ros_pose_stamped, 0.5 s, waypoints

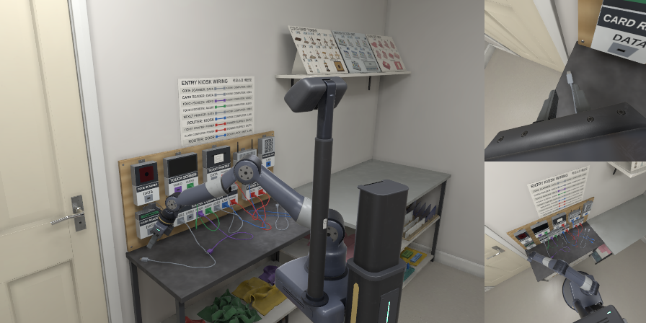R 525 547 95, 30 42 -86, 81 -59 -1, 32. Base. Camera -828 842 820, 85 -46 -27, -48 -88 0
pose: {position: {x: 0.5245, y: 0.5469, z: 0.0953}, orientation: {x: -0.860, y: -0.434, z: -0.238, w: 0.125}}
gripper: {position: 0.0316}
base: {forward: 0.0000, left: 0.0000, turn_left: 0.000}

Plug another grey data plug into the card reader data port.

pose: {position: {x: 0.5547, y: 0.5683, z: 0.0507}, orientation: {x: -0.865, y: -0.399, z: -0.275, w: 0.129}}
